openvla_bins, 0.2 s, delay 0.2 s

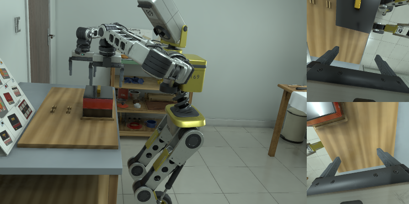R -372 -149 1553, -10 94 32, -98 -5 -17, 110. L -196 -77 1220, -10 94 32, 99 4 17, 110. Base. Camera 537, 10 -94 -32

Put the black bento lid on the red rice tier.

done
